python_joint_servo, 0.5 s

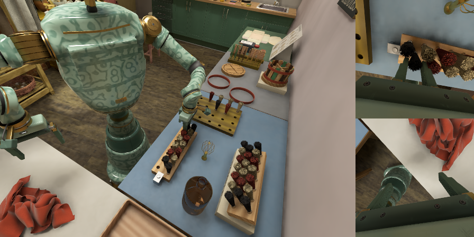R joints 118 83 -120 135 -123 100 -159, 313 -341 207, 1 0 -100, 0 -100 0, 110. L joints 48 40 -54 105 102 -125 121, 436 221 94, 1 1 -100, 44 -90 0, 29. Torso joints 413. Base. Camera 827 -158 710, -54 44 -72, 57 82 6
right.servo_j([2.061, 1.442, -2.090, 2.354, -2.148, 1.752, -2.782])
right.gripper.move(0.110)
left.servo_j([0.841, 0.705, -0.937, 1.838, 1.773, -2.183, 2.111])
left.gripper.move(0.029)
torso.move(0.413)
base.move(0.000, 0.000, 0.000)

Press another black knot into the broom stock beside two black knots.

right.servo_j([2.060, 1.442, -2.090, 2.355, -2.149, 1.752, -2.781])
left.servo_j([0.912, 0.767, -0.958, 1.912, 1.894, -2.229, 2.185])
left.gripper.move(0.042)
